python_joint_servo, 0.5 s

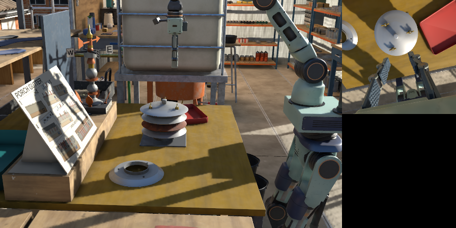R joints -6 32 -14 62 7 87 -6, 598 -16 1232, -1 0 -100, 0 -100 0, 52. Torso joints 437. Base. Camera 556 1664 1548, 3 -95 -31, -100 -4 1
arm.servo_j([-0.107, 0.565, -0.239, 1.077, 0.127, 1.520, -0.103])
arm.gripper.move(0.052)
torso.move(0.437)
base.move(0.000, 0.000, 0.000)

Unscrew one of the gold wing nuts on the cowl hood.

arm.servo_j([-0.098, 0.829, -0.207, 0.898, 0.162, 1.427, -0.066])
arm.gripper.move(0.048)
